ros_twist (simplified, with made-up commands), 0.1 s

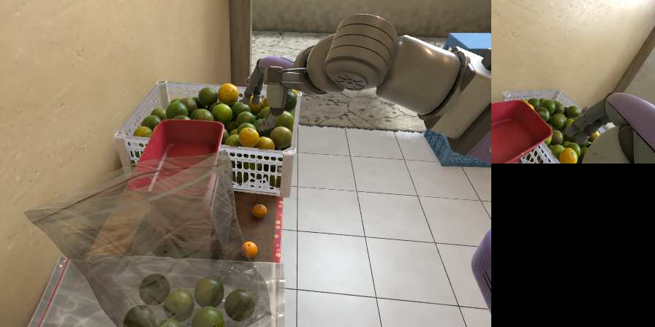R 215 597 319, 15 34 -93, 87 40 28, 47, tips 15 16 122, 24 78 123, 6 78 123, -9 31 78, -18 32 70. Camera -317 555 627, 78 9 -62, 12 -99 0

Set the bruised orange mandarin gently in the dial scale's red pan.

twist: {linear: {x: 0.059, y: 0.010, z: -0.120}, angular: {x: -0.42, y: -0.28, z: 1.11}}
gripper: {position: 0.046}
thumb: {thumb_x: 0.000, thumb_y: 0.000, thumb_z: 0.000}
index: {index_x: 0.000, index_y: 0.000, index_z: 0.000}
middle: {middle_x: 0.000, middle_y: 0.000, middle_z: 0.000}
ring: {ring_x: 0.000, ring_y: 0.000, ring_z: 0.000}
little: {little_x: 0.000, little_y: 0.000, little_z: 0.000}
